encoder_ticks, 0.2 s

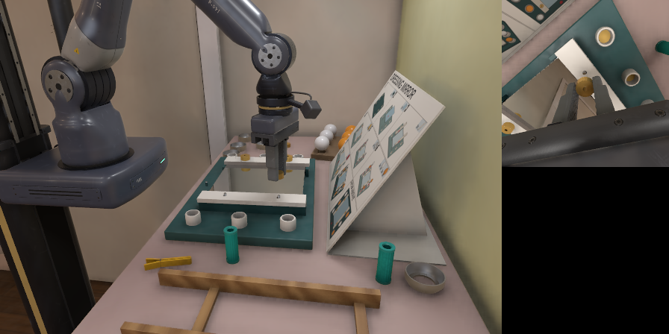R joints 5 39 96 -1 45 -164, 483 -37 110, 0 -1 -100, -35 -94 1, 23. Torso joints 535. Base. Camera 558 -658 375, -19 91 -37, 98 18 -5
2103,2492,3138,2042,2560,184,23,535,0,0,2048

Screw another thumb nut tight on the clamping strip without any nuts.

2105,2503,3140,2043,2547,172,0,535,0,0,2048
